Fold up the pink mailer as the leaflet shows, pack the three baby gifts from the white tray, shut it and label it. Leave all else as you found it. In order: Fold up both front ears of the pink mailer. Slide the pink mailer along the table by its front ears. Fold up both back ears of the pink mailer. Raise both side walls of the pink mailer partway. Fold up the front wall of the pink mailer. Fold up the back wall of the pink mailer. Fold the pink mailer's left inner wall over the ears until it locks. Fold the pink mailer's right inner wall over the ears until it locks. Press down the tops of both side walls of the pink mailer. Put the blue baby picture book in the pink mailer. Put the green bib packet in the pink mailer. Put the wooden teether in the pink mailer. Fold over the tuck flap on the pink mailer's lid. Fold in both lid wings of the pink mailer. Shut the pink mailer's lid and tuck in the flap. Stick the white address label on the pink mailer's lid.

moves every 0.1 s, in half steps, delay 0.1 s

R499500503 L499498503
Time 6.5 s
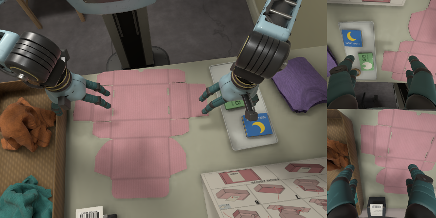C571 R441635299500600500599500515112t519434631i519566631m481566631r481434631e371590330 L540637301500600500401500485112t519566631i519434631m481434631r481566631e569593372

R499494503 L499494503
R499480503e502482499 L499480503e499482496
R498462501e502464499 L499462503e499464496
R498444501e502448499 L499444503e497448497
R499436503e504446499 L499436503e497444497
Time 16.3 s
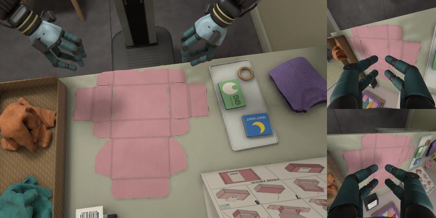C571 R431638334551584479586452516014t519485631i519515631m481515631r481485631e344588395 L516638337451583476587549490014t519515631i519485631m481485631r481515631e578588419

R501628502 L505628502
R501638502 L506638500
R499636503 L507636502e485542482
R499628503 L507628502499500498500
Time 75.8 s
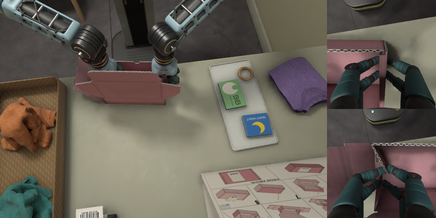C571 R448672334501600500600499499000t517503623i519517630m481506627r481492628e383595370 L497676336500600493600500497004t519512628i519492628m481491627r481512627e548595390

Lt500504500i500495500m500495500r500504500
Lt500503500
Li500495500m500495500r500502500
Lt500504502i500492502m500492502r500505502
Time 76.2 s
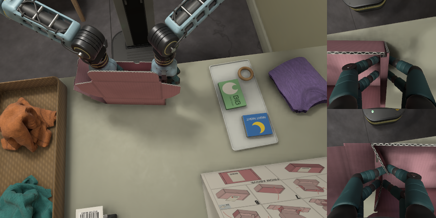C571 R448672334501600500600499499000t517503623i519517630m481506627r481492628e383595370 L497677336500600493600500497013t519517628i519487628m481487628r481516628e548595390

Lt500506503i500491503m500491503r500506503
Lt500506503i500492503m500492503r500506503
Lr500505502
Lt500502501i500497501m500497501
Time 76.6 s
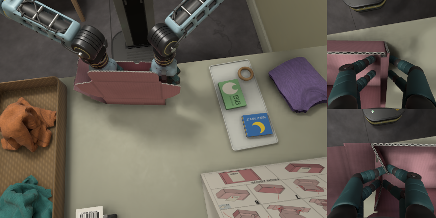C571 R448672334501600500600499499000t517503623i519517630m481506627r481492628e383595370 L496677336500600493600500497027t519522630i519479630m481479630r481522630e548595390

L501496502496500500500
L501484508481500501500t500501500
L501472514466500500500i500499500m500499500
L502464521458500501500
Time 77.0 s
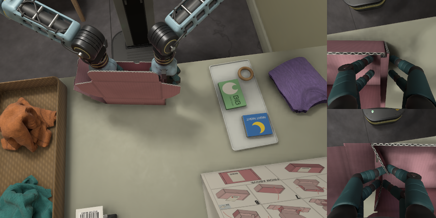C571 R448672334501600500600499499000t517503623i519517630m481506627r481492628e383595370 L497676336500600490600500497032t519524631i519476631m481476631r481524631e549595391

L501466519458500503500
L499476513471500503500
hold
hold
